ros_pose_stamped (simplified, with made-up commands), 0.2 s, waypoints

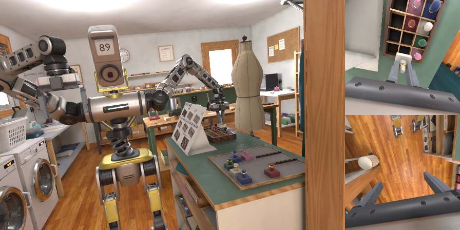R 378 -142 385, 0 0 -100, 0 100 0, 110. L -115 640 138, 0 0 -100, 1 100 0, 19. Base. Camera 1098 59 447, -96 20 -17, 23 97 -12
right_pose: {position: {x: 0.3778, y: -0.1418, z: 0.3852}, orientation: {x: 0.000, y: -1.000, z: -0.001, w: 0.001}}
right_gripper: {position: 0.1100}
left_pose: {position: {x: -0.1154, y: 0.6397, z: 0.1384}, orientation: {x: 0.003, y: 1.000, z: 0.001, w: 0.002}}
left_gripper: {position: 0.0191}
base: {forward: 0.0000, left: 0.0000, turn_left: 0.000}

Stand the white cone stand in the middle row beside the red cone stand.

right_pose: {position: {x: 0.3776, y: -0.1417, z: 0.3854}, orientation: {x: 0.000, y: -1.000, z: 0.000, w: 0.000}}
left_pose: {position: {x: -0.1583, y: 0.6427, z: 0.1214}, orientation: {x: -0.001, y: 1.000, z: 0.001, w: 0.002}}
left_gripper: {position: 0.0002}
base: {forward: 0.0002, left: 0.0000, turn_left: 0.000}
